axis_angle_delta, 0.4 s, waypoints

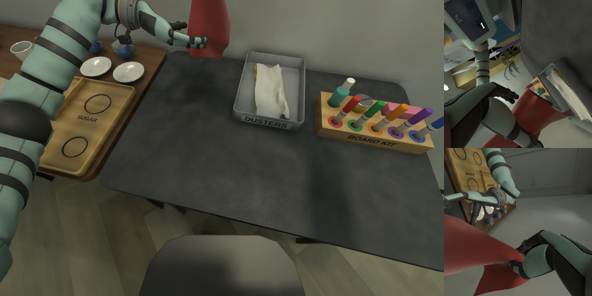R 666 22 375, 64 -7 -76, 23 97 10, 0, tips 14 37 102, 18 47 104, 3 49 104. L 624 72 222, 52 -78 -35, 83 55 -1, 80, tips 13 7 104, 18 -86 105, 4 -85 105. Base. Head 0 49. Camera 183 0 467, 48 0 -88, 0 -100 0

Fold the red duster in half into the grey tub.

right position: 0.0 0.1 0.0; thumb: 0.1 1.0 -0.4; index: -0.1 -0.8 -0.3; middle: 0.0 -0.3 -0.1
left position: 0.8 -1.2 -0.5; rotation: 0.11 -0.32 0.94 0.4; gripper: 8.0; thumb: 0.0 0.0 0.0; index: 0.0 0.0 0.0; middle: 0.0 0.0 0.0
base: 0.0 0.0 0.0
head: 0.1 0.0
